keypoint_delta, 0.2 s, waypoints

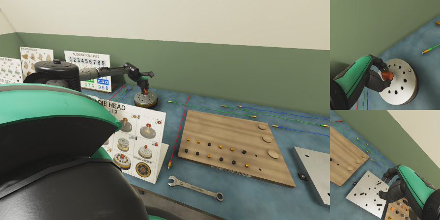R 625 250 138, 1 100 1, 24 -1 97, 31, tips 15 23 124, 24 70 125, 6 70 125, -10 40 66, -21 39 60. L -145 454 712, -1 100 0, -20 0 -98, 26, tips 15 -28 124, 24 -69 125, 6 -69 125, -10 -41 57, -21 -41 52. Base. Head 43 40. Camera 558, -1 66 75, 100 1 0

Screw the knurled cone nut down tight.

R501500500499501496501501504t500500499r500500500l500500500 L501500500494501518507501483t502481495i499509498m500509497r499499499l500499499 B500500500
